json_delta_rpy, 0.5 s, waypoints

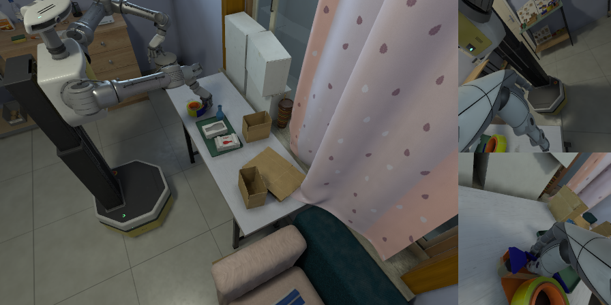R 676 31 793, 0 -1 -100, 62 -78 0, 6, tips 17 40 135, 25 62 136, 6 63 135, -11 62 131. L 491 399 981, 0 0 -100, 89 46 0, 74, tips 9 10 133, 16 -112 134, 6 -47 80, -11 -43 71. Base. Camera 274 -1150 1881, 26 55 -79, 90 -43 0

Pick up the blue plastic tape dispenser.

{"right": {"position": {"x": -0.2, "y": -0.8, "z": 0.2}, "rotation": {"roll": 0.0, "pitch": -0.1, "yaw": 0.0}, "grip": 0.00, "thumb": {"thumb_x": 1.0, "thumb_y": 8.0, "thumb_z": -2.6}, "index": {"index_x": -0.7, "index_y": -9.3, "index_z": -1.7}, "middle": {"middle_x": 0.0, "middle_y": -5.6, "middle_z": -0.4}, "ring": {"ring_x": 0.0, "ring_y": -9.6, "ring_z": 0.1}}, "left": {"position": {"x": 0.0, "y": -0.2, "z": 0.1}, "thumb": {"thumb_x": 0.0, "thumb_y": -0.3, "thumb_z": 0.1}, "index": {"index_x": 0.6, "index_y": -0.2, "index_z": 0.8}, "middle": {"middle_x": 0.0, "middle_y": 0.0, "middle_z": -0.1}, "ring": {"ring_x": 0.0, "ring_y": 0.0, "ring_z": -0.1}}, "base": {"forward": 0.0, "left": 0.1, "turn_left": 0.0}}
